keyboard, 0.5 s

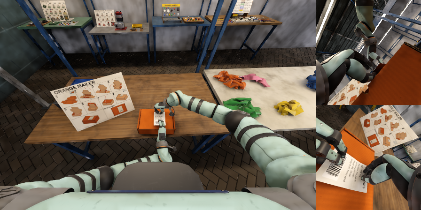R 8 605 408, 0 100 0, -94 0 35, 6, tips 13 29 104, 18 48 105, 3 48 105. L 15 592 319, -17 39 90, -3 91 -40, 20, tips 13 -22 104, 18 -54 105, 4 -54 105. Base. Head 0 50. Camera 1497, 0 79 62, 100 0 0

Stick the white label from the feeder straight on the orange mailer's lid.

R> z2 thumb 0 0 1 L> r2 thumb -1 -1 1
